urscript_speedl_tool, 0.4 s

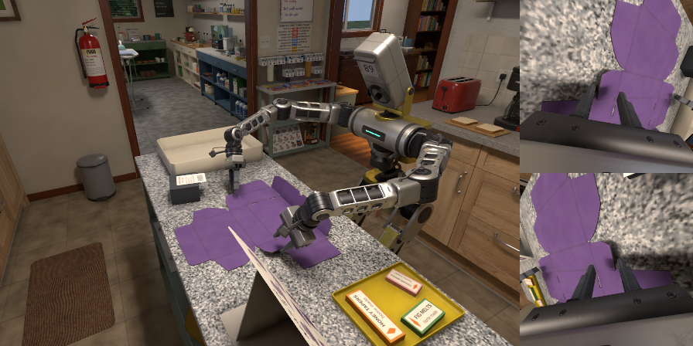R -108 635 1081, 1 84 -54, -39 50 77, 40. L 58 636 752, -44 84 33, -39 -50 77, 40. Base. Camera 1529, 0 47 88, 100 1 0

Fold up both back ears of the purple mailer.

speedl(in_tool([-0.009, 0.016, 0.032, 0.05, 0.02, 0.00]), a=5) # right
rq_move(162) # right
speedl(in_tool([-0.009, -0.017, 0.030, -0.05, 0.00, -0.01]), a=5) # left
rq_move(161) # left
set_base([0.000, 0.000, 0.000])
